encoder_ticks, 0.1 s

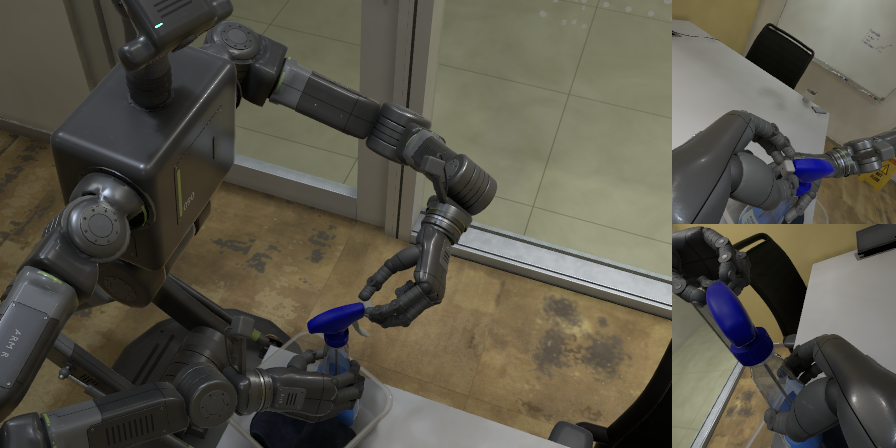R joints 56 87 -70 135 -135 13 -81, 404 -179 902, 9 84 -53, 100 -10 1, 41, tips 15 21 124, 21 74 125, 4 80 126, -12 81 122, -27 74 109. L joints 73 11 -50 83 105 -65 31, 445 -143 1029, -69 -58 -44, -65 76 1, 18, tips 14 -33 124, 24 -66 125, 7 -65 125, -9 -40 63, -21 -40 56. Torso joints 213. Camera 646 -774 1939, -25 62 -75, 93 37 0
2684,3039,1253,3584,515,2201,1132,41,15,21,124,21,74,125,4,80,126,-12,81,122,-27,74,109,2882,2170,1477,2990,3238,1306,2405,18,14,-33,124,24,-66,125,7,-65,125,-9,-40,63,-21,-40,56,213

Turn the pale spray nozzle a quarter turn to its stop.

2683,3040,1254,3584,514,2201,1132,26,16,33,122,20,67,124,4,76,125,-12,81,122,-27,75,109,2882,2170,1478,2990,3239,1306,2405,20,14,-30,124,24,-65,125,6,-64,125,-9,-40,64,-21,-40,58,213
